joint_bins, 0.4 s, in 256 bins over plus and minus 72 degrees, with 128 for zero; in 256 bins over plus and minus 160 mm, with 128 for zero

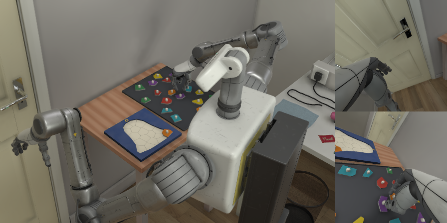R joints 20 93 -47 98 114 -28 -37, 518 -584 59, 1 0 -100, 86 51 0, 8, tips 16 33 134, 17 68 136, 7 47 80, -11 44 71. L joints 37 12 -6 117 9 -115 20, 635 226 225, 0 0 -100, -100 0 0, 104, tips 9 10 133, 25 -112 135, 6 -113 135, -11 -113 131. Torso joints 741. Base. Camera -297 971 1341, 38 -68 -63, -86 -51 3

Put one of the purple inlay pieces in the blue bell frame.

127 125 128 125 128 127 125 22 128 128 128 128 128 128 128 128 128 128 128 128 128 128 128 128 128 128 128 255 128 128 128 128 128 128 128 128 128 128 128 128 128 128 128 128
